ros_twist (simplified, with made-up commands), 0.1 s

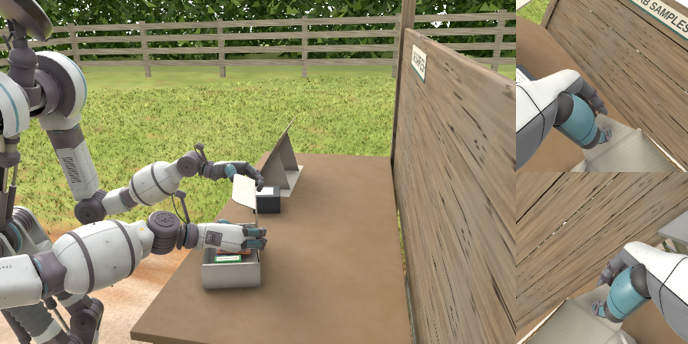R 729 -182 203, 56 75 -35, 80 -59 0, 24, tips 21 34 153, 30 79 154, 6 77 155. L 713 160 201, 64 -69 -34, -73 -68 0, 21, tips 22 -37 153, 30 -80 154, 6 -77 154. Base. Camera 798 -1221 758, -5 94 -34, 100 4 -3

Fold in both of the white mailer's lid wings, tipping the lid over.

right_twist: {linear: {x: -0.021, y: 0.001, z: -0.001}, angular: {x: -0.01, y: -0.04, z: -0.67}}
right_gripper: {position: 0.018}
right_thumb: {thumb_x: 0.001, thumb_y: 0.012, thumb_z: 0.000}
right_index: {index_x: 0.000, index_y: -0.017, index_z: 0.000}
right_middle: {middle_x: 0.000, middle_y: 0.020, middle_z: 0.002}
left_twist: {linear: {x: -0.013, y: -0.006, z: -0.002}, angular: {x: 0.04, y: 0.00, z: 0.69}}
left_gripper: {position: 0.014}
left_thumb: {thumb_x: 0.001, thumb_y: -0.012, thumb_z: 0.000}
left_index: {index_x: 0.000, index_y: 0.013, index_z: 0.000}
left_middle: {middle_x: 0.000, middle_y: 0.016, middle_z: 0.000}
cmd_vel: {linear: {x: 0.000, y: 0.000}, angular: {z: 0.00}}
